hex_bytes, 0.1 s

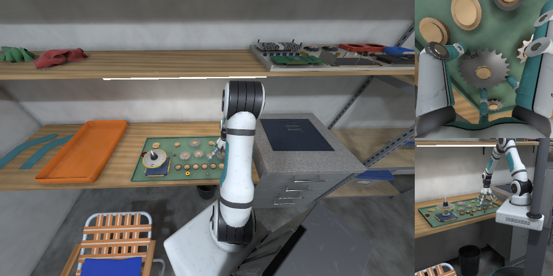R 110 750 594, 0 100 0, -23 0 97, 106, tips 0 -61 147, 113 -37 129, 36 49 146, -36 49 147, -113 -37 129. Base. Camera 781, 0 71 70, 100 0 0

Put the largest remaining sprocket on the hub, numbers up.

80080080080080080055480080E800800800800800800800800800800800800800800800800
